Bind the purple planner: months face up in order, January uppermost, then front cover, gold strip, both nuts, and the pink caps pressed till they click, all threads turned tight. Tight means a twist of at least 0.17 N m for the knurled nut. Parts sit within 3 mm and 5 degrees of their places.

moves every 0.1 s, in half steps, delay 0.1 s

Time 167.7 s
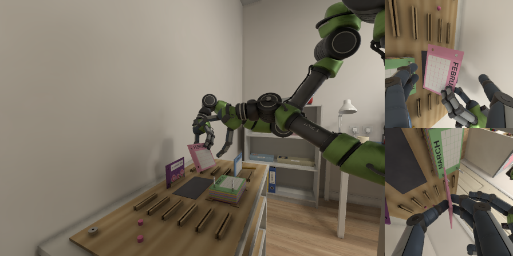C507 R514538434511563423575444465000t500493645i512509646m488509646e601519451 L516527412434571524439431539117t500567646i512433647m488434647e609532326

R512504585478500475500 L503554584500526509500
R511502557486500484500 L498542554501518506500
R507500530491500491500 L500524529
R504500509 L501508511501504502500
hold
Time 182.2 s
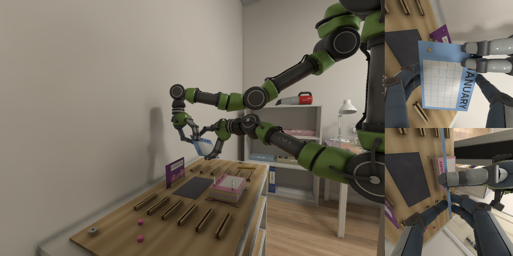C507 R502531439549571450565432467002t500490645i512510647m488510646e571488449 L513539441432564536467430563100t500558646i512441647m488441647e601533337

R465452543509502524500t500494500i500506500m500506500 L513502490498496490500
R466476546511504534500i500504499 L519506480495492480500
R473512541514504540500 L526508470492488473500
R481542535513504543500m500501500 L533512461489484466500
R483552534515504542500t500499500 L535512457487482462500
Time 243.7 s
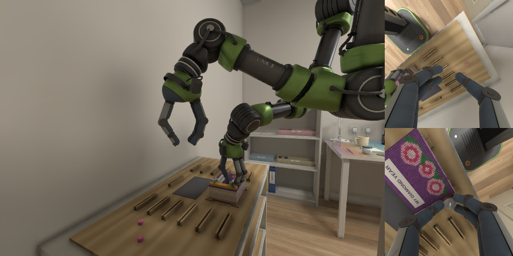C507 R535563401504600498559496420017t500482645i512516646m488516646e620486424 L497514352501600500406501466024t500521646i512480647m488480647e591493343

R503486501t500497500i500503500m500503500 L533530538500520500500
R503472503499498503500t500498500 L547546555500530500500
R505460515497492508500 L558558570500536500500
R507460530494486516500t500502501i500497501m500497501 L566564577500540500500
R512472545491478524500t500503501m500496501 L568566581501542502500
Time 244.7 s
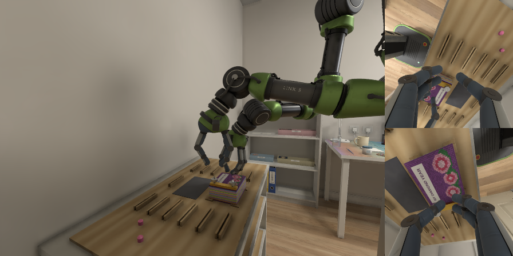C507 R537556413483598487576505435010t500486646i512513647m488512647e639492435 L519538380500600499401500516026t500522646i512479647m488479646e610492335

R513504558488470532500t500506498i500495498m500495498 L567568579502544499500
R512506554489474529500t500502499i500498499m500498499 L564566578502542499500
R509516538493482523500t500507498i500495499m500494498 L558560570503538501500
R504530523t500510496i500492497m500492497 L548550557503532501500
R502536508499496507500t500511495i500492497m500491497 L533532538502522499500
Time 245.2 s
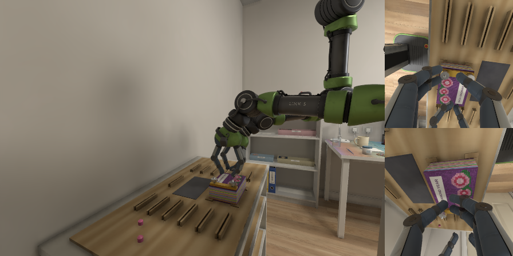C507 R539559424467591475584517449000t500492644i512508645m488507645e655493439 L532552396500600499411500546026t500522646i512479647m488479646e611491331

R503536501t500495503i500503502m500505502 L520518519502512499500
R502528499
R502520499500500500500t500494503 L505502502
R502514499
R502512499i500503501
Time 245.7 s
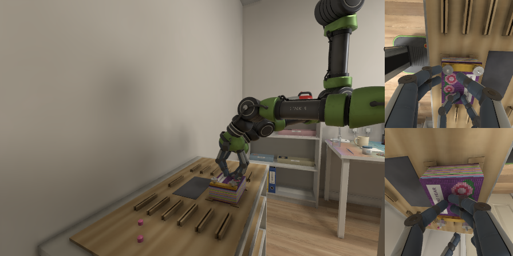C507 R539565424466590474585518450001t500489645i512507645m488509646e655493439 L535556400500600500415500552026t500522646i512479647m488479646e610491330

Ri500504502 L500498500
Ri500506503
R503508501i500507504
Ri500508504
Ri500509505
Ri500510505
Ri500511506
Ri500512506
Ri500513506
Ri500514506
Ri500515506
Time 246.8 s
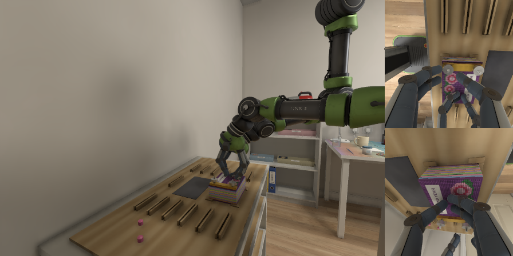C507 R539565424465590475585518450002t500489645i512506645m488510646e655493439 L535556400500600500415500552026t500522646i512479647m488479646e610491330

hold
Ri500516506
Ri500517506 L500500500500496500500t500499500
Ri500518507 L500502500500488500500
Ri500518507 L502504499500472500500
Ri500519507 L502506499500454500500
L502506499500440500500
Ri500520506 L500508500500430500500
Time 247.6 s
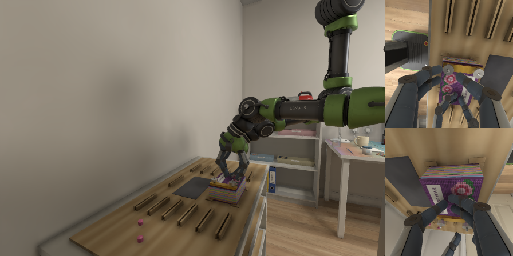C507 R538565425465590475585519450002t500489645i512507646m488510646e655493439 L535556400500600500408500540025t500522646i512479647m488479646e609492330

L500508500500426500500
Ri500521506 L500510500500422500500
L502510499498422501500
Ri500521506 L500510500498422501500
Ri500522507 L502510499498424501500
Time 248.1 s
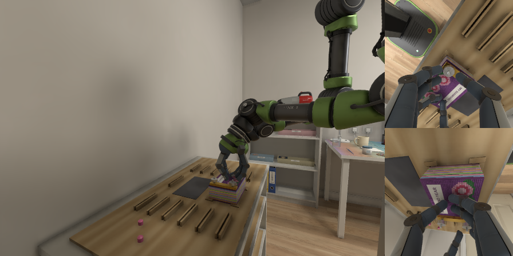C507 R538565425465590475585519450002t500489645i512508646m488510646e655493439 L535558400500600500401500486025t500521646i512479647m488479646e604492334

L502512499500424500500
Ri500522507 L502512499500424500500
Ri500523506 L502512499500422500500
L500510500500424500500
L500510500500428500500
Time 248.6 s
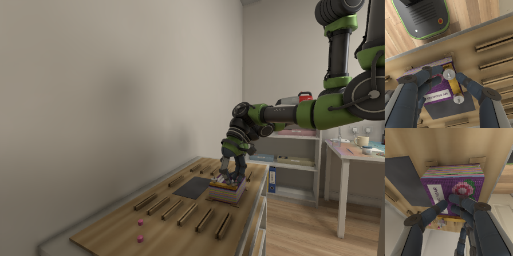C507 R538564425465590475585519450003t500489645i512509646m488510646e655493439 L536561400500600500424500435025t500521646i512479647m488479646e598493342

L502510499499438498500t500498499i500502499m500501500
Ri500523506 L502508499499454498500t500494498i500505498m500503499
Ri500523507 L502504499499498498500t500491497i500507497m500506498
L500502500500560500500t500490497i500508498m500507498
Ri500524507 L500502500500614500500
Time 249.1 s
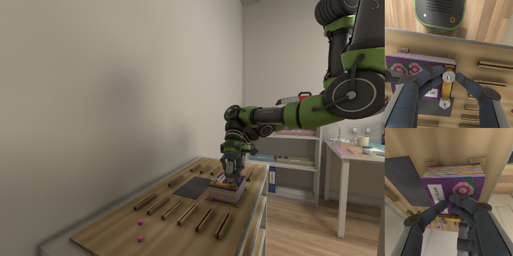C507 R538564425465590475585519450003t500489645i512509646m488510646e655493439 L536563400500600500456500410019t500519645i512483645m488482646e594493348

L500500500502642499500t500491497m500504499
L500500500502652499500
L499500503503654501500m500504499
L499500503502646504500
L499498503502630504500
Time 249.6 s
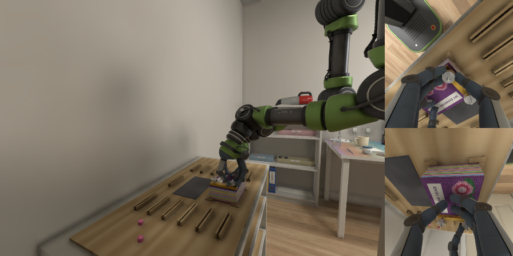C507 R538564424465590475585519450004t500489645i512511647m488510646e655493439 L535563400502600499401502484016t500518644i512486645m488484645e603493336

L501500502503616503500
L499498503503566501500t500496499i500502500m500502500
Ri500521505 L501500502502496504500t500501500i500500499m500499500
L501500502501436502500i500499500m500499500
L503500501501396502500t500501500
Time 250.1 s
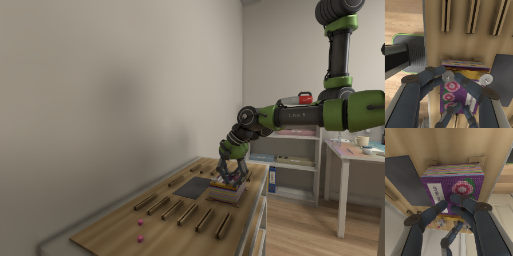C507 R538564424465590475585518450004t500489645i512511647m488510646e655493439 L535563400501600499412502547017t500518644i512486645m488483646e609492331

L500498500499372503500
Ri500520506 L500498500499358503500
L500498500499352503500t500502500i500497501m500499501
Ri500519505 L503498501498350501500t500498500i500500501m500500501
L503498501498352501500t500494498i500503499m500503499
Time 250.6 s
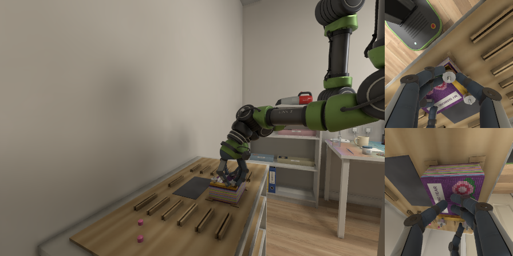C507 R538564424465590475585518450004t500489645i512512647m488510646e655493439 L536563400501600500409501459020t500521645i512484645m488483646e601493338

Ri500518505 L501498502497420499500t500492497i500506498m500505498
Ri500518506 L500500500497516499500t500491497i500506498m500506498
L500500500499600498500i500504499m500504499
Ri500517506 L500500500502638499500t500495499i500503500m500502500
L498498501502650499500t500494498i500503499m500503499
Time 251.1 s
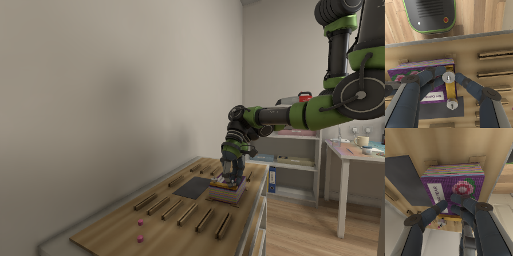C507 R538564424466590474585518450004t500489645i512512647m488510646e655493439 L536563400501600500429500430017t500519644i512486645m488485645e597493343

L499500503502652499500t500493498i500504499m500504499
Ri500517505 L499500503503642501500t500492497i500505498
L499500503503626503500
L499498503503608503500t500492498
L499498503503550503500t500497500i500502500m500502500
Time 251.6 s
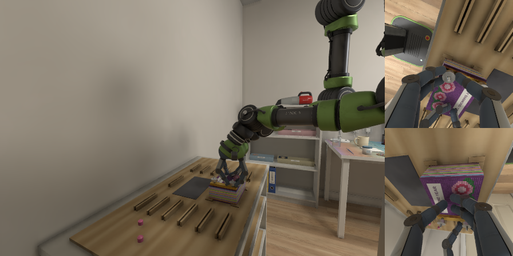C507 R538564424465590475585518450004t500489645i512511647m488510646e655493439 L536563400502600499404502528016t500519644i512486645m488485645e607492332

L499498503503482501500t500501500i500499500m500499500
L501500502501424502500t500502500i500499500
L501500502500388500500
L500500500498368501500
Ri500516505 L500498500499356503500
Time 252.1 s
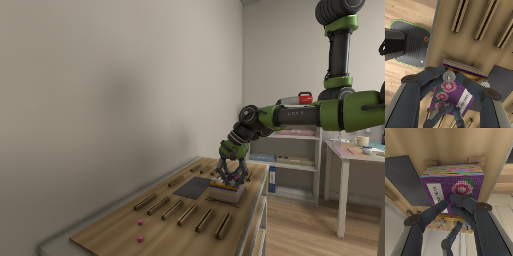C507 R538564424465590475585518450004t500489645i512511647m488510646e655493439 L536563400501600499402501518020t500521644i512485646m488484646e607492332

L500498500499350503500t500501501i500498501m500498501
L501498502498348501500t500497500i500501500m500501500
L501500502498358501500t500493498i500505499m500504499
L500500500497438499500t500490497i500508498m500508498
L500500500499536498500
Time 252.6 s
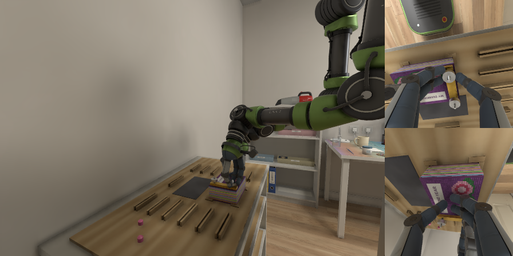C507 R538564424465590475585518450004t500489645i512511647m488510646e655493439 L536563400500600501438500421019t500520645i512485646m488484646e596493345

L500500500499612498500t500491497
L500500500500642500500i500508497
L500500500500650500500
Ri500516505 L500500500502650499500t500492498
L498500501503638501500t500493498i500506498m500503499
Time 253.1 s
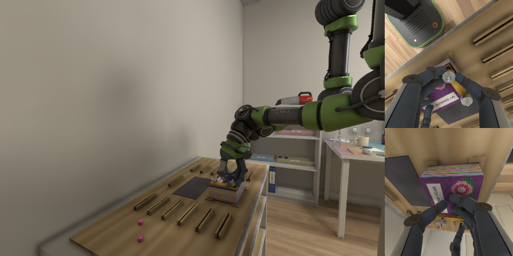C507 R538564424465590475585518450004t500489645i512510647m488510646e655493439 L536563400501600499404501471015t500519644i512487646m488487645e602493337

L498498501503622503500t500494498
L499498503503606503500i500505498
L499498503503570501500t500495499i500505499m500502500
L497498503503536501500
Ri500516506 Lt500496499
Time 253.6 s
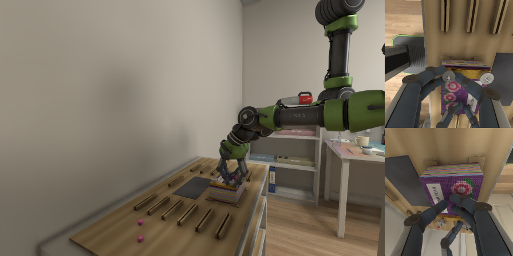C507 R538564424465590475585518450004t500489645i512510646m488510646e655493439 L536563400501600499416501555015t500519644i512486646m488486645e609492331

L498500501t500497499i500505498m500502499
Lt500499500i500504499m500501500
L500500500500494500500t500499500i500503499
L500500500500466500500t500499500i500501500m500501500
L500500500500434500500t500500499i500499500m500499500
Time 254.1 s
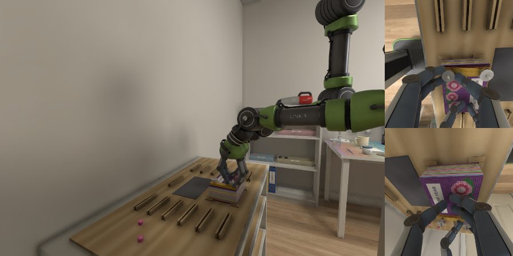C507 R538564424465590475585518450003t500489645i512510647m488510646e655493439 L535563400500600500419501558016t500519645i512485647m488485646e610492331

L500500500498406501500t500502500i500498500m500498500
Ri500516505 L500502500498382501500t500502500i500497500m500497500
L502500499498364501500
L500500500499352503500
L500498500499348503500t500501500m500499500
